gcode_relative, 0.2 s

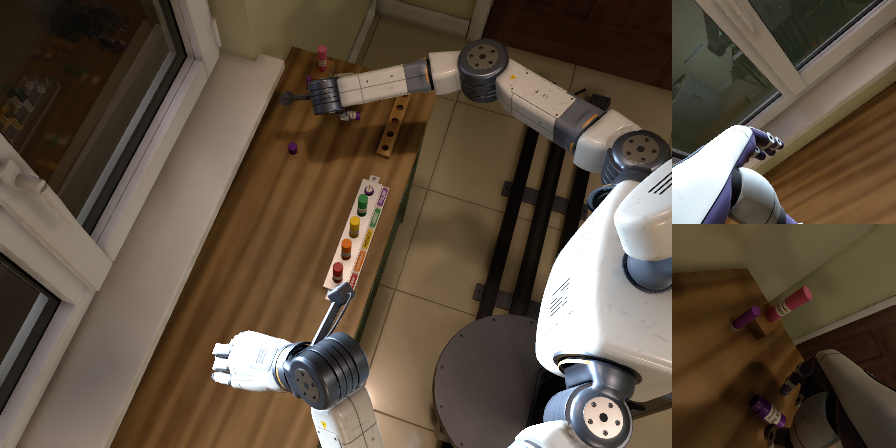R 642 -392 800, -25 -6 -97, 22 -98 0, 21, tips 15 21 125, 15 72 125, 6 44 75, -10 40 66, -21 39 60. L 539 307 1172, 0 0 -100, -100 0 0, 96, tips 15 12 123, 21 -106 124, 4 -106 125, -13 -107 122, -28 -104 102. Base. Camera 380 467 2144, 13 -38 -92, -94 -33 1

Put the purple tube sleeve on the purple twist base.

T1 G91 G1 X0.2 Y-0.2 Z-14.8 A0.0 B0.0 C0.0 S16.6
T1 M100 (thumb) -0.2 6.0 -0.6
T1 M100 (index) 0.1 -4.1 0.0
